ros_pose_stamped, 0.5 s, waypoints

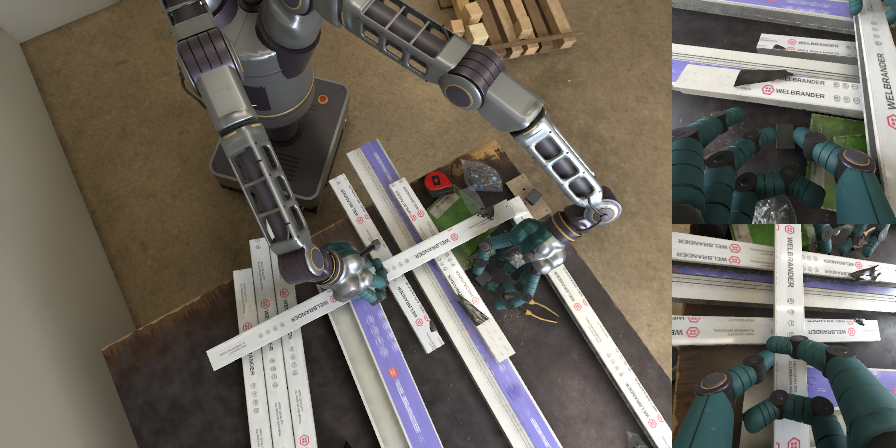R 643 556 77, -19 46 -87, 72 66 20, 52, tips 0 -31 234, 37 -13 213, 0 50 235, -37 -35 156. L 548 899 29, 54 -40 -74, -61 -80 -1, 27, tips 0 31 232, 37 -78 235, 0 -25 235, -37 35 156. Camera 809 497 1175, -25 -7 -97, -27 96 0
right_pose: {position: {x: 0.6429, y: 0.5560, z: 0.0766}, orientation: {x: -0.368, y: -0.893, z: -0.185, w: 0.181}}
right_gripper: {position: 0.0524}
right_thumb: {thumb_x: 0.0000, thumb_y: -0.0307, thumb_z: 0.2339}
right_index: {index_x: 0.0368, index_y: -0.0134, index_z: 0.2129}
right_middle: {middle_x: 0.0000, middle_y: 0.0501, middle_z: 0.2349}
right_ring: {ring_x: -0.0368, ring_y: -0.0347, ring_z: 0.1561}
left_pose: {position: {x: 0.5476, y: 0.8989, z: 0.0294}, orientation: {x: 0.884, y: -0.299, z: 0.341, w: 0.111}}
left_gripper: {position: 0.0268}
left_thumb: {thumb_x: 0.0000, thumb_y: 0.0306, thumb_z: 0.2320}
left_index: {index_x: 0.0368, index_y: -0.0779, index_z: 0.2349}
left_middle: {middle_x: 0.0000, middle_y: -0.0246, middle_z: 0.2354}
left_ring: {ring_x: -0.0368, ring_y: 0.0346, ring_z: 0.1558}

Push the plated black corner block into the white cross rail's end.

right_pose: {position: {x: 0.6466, y: 0.5528, z: 0.0653}, orientation: {x: -0.363, y: -0.896, z: -0.188, w: 0.174}}
right_gripper: {position: 0.0374}
right_thumb: {thumb_x: 0.0000, thumb_y: -0.0273, thumb_z: 0.2336}
right_index: {index_x: 0.0369, index_y: -0.0128, index_z: 0.2130}
right_middle: {middle_x: 0.0000, middle_y: 0.0381, middle_z: 0.2330}
right_ring: {ring_x: -0.0369, ring_y: -0.0346, ring_z: 0.1560}
left_pose: {position: {x: 0.5479, y: 0.8986, z: 0.0713}, orientation: {x: 0.884, y: -0.300, z: 0.341, w: 0.110}}
left_gripper: {position: 0.0112}
left_thumb: {thumb_x: 0.0000, thumb_y: 0.0197, thumb_z: 0.2301}
left_index: {index_x: 0.0369, index_y: -0.0785, index_z: 0.2348}
left_middle: {middle_x: 0.0000, middle_y: -0.0172, middle_z: 0.2331}
left_ring: {ring_x: -0.0369, ring_y: 0.0347, ring_z: 0.1556}
